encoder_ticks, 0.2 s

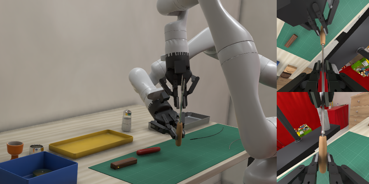R joints 5 68 -31 63 -26 92 111, 419 21 98, -76 51 -40, 62 74 -25, 18. L joints 25 32 -21 74 8 95 13, 393 77 218, -26 18 -95, -83 -54 12, 13. Camera -153 1389 501, 46 -87 -18, -87 -48 7
2103,2818,1696,2768,1749,3093,3315,18,2327,2410,1806,2885,2141,3126,2191,13

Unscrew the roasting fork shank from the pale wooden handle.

2103,2817,1696,2770,1749,3092,3315,0,2413,2351,1776,2982,2291,3052,2260,13
